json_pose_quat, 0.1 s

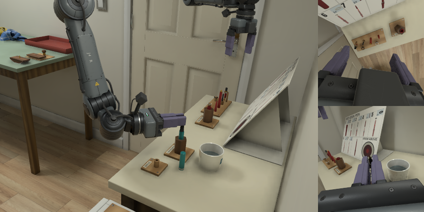R 369 -120 126, 23 97 0, 97 -23 0, 9. L 205 246 273, 0 0 -100, 0 -100 0, 94. Base. Camera 992 -581 518, -78 47 -41, 50 87 6
{"right": {"position": [0.369, -0.120, 0.126], "rotation": [0.440, -0.555, -0.440, -0.552], "gripper": 0.009}, "left": {"position": [0.205, 0.246, 0.273], "rotation": [0.000, -1.000, 0.000, 0.000], "gripper": 0.094}, "base": [0.000, 0.000, 0.000]}

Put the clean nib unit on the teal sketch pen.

{"right": {"position": [0.368, -0.119, 0.121], "gripper": 0.000}}
